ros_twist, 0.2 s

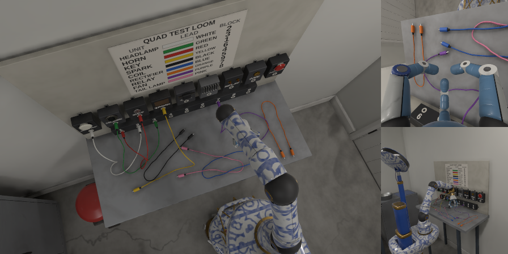R 487 -21 119, -24 -42 -87, 44 76 -49, 26, tips 0 -21 132, 18 11 133, -18 11 132. Base. Camera 256 315 1225, 30 -10 -95, -31 -95 0

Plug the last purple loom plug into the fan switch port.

twist: {linear: {x: -0.038, y: -0.029, z: -0.006}, angular: {x: 0.12, y: -0.04, z: -0.78}}
gripper: {position: 0.027}
thumb: {thumb_x: 0.000, thumb_y: 0.000, thumb_z: 0.000}
index: {index_x: 0.000, index_y: 0.000, index_z: 0.000}
middle: {middle_x: 0.000, middle_y: 0.000, middle_z: 0.000}
cmd_vel: {linear: {x: 0.000, y: 0.000}, angular: {z: 0.00}}
